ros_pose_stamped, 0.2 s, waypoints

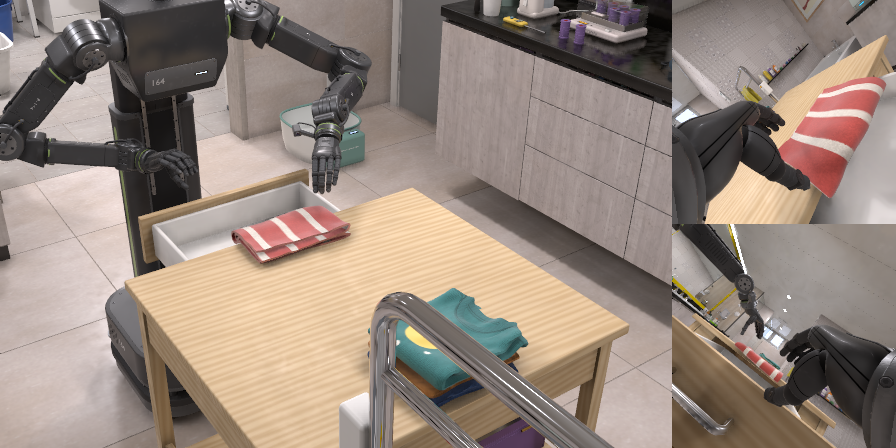R 290 -77 834, 81 29 -51, 48 17 86, 48, tips 12 9 104, 18 70 105, 3 70 105, -11 70 102, -23 72 92. L 608 97 893, 35 -27 -90, -72 54 -44, 76, tips 13 5 104, 17 -83 105, 3 -84 105, -11 -84 102, -23 -83 88. Base. Camera 2038 -798 1776, -72 48 -50, 55 83 -1
right_pose: {position: {x: 0.2905, y: -0.0772, z: 0.8337}, orientation: {x: 0.499, y: 0.711, z: 0.406, w: 0.285}}
right_gripper: {position: 0.0484}
right_thumb: {thumb_x: 0.0121, thumb_y: 0.0090, thumb_z: 0.1041}
right_index: {index_x: 0.0175, index_y: 0.0700, index_z: 0.1053}
right_middle: {middle_x: 0.0032, middle_y: 0.0700, middle_z: 0.1049}
right_ring: {ring_x: -0.0107, ring_y: 0.0701, ring_z: 0.1023}
right_little: {little_x: -0.0230, little_y: 0.0721, little_z: 0.0916}
left_pose: {position: {x: 0.6083, y: 0.0974, z: 0.8927}, orientation: {x: -0.434, y: 0.872, z: -0.203, w: 0.099}}
left_gripper: {position: 0.0756}
left_thumb: {thumb_x: 0.0126, thumb_y: 0.0047, thumb_z: 0.1042}
left_index: {index_x: 0.0175, index_y: -0.0834, index_z: 0.1049}
left_middle: {middle_x: 0.0034, middle_y: -0.0837, middle_z: 0.1052}
left_ring: {ring_x: -0.0106, ring_y: -0.0845, ring_z: 0.1018}
left_little: {little_x: -0.0230, little_y: -0.0833, little_z: 0.0878}
base: {forward: 0.0000, left: 0.0000, turn_left: 0.000}

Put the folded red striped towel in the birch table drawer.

right_pose: {position: {x: 0.3316, y: -0.0919, z: 0.8548}, orientation: {x: 0.486, y: 0.732, z: 0.399, w: 0.265}}
right_gripper: {position: 0.0544}
right_thumb: {thumb_x: 0.0121, thumb_y: 0.0050, thumb_z: 0.1041}
right_index: {index_x: 0.0175, index_y: 0.0730, index_z: 0.1053}
right_middle: {middle_x: 0.0032, middle_y: 0.0740, middle_z: 0.1049}
right_ring: {ring_x: -0.0107, ring_y: 0.0741, ring_z: 0.1023}
right_little: {little_x: -0.0230, little_y: 0.0751, little_z: 0.0916}
left_pose: {position: {x: 0.5964, y: 0.0984, z: 0.8895}, orientation: {x: -0.448, y: 0.853, z: -0.237, w: 0.120}}
left_gripper: {position: 0.0752}
left_thumb: {thumb_x: 0.0126, thumb_y: 0.0045, thumb_z: 0.1042}
left_index: {index_x: 0.0175, index_y: -0.0833, index_z: 0.1049}
left_middle: {middle_x: 0.0034, middle_y: -0.0833, middle_z: 0.1052}
left_ring: {ring_x: -0.0106, ring_y: -0.0835, ring_z: 0.1018}
left_little: {little_x: -0.0229, little_y: -0.0816, little_z: 0.0887}
base: {forward: -0.0001, left: 0.0000, turn_left: 0.000}
